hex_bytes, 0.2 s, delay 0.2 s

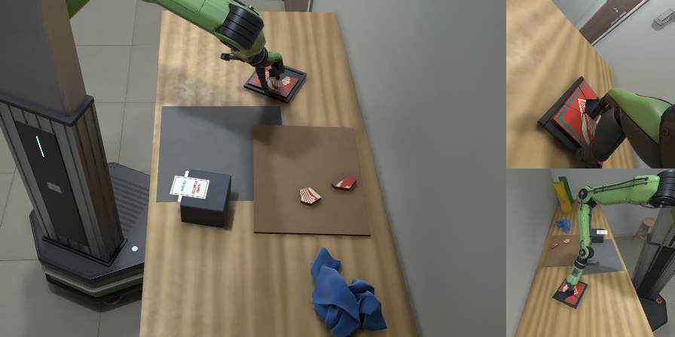R 127 1205 1354, 30 94 -16, 43 2 90, 41, tips 16 8 124, 15 84 125, 6 44 71, -10 41 62. Base. Camera 1231, 4 77 64, 100 -6 0

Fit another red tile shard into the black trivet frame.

7E58007AD82D7737F492E800800800800800800800800800800800800800800800
